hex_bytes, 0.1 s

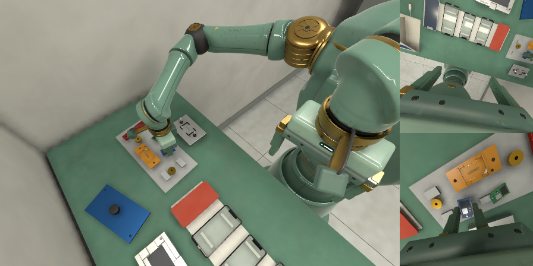R -142 613 360, 0 100 0, -50 0 87, 29. L 166 331 145, 0 100 0, -69 0 72, 110. Base. Camera 657, -4 82 57, 100 5 0

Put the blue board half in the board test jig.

7F78067928027FB7C7D2C800800800800800800000800800800
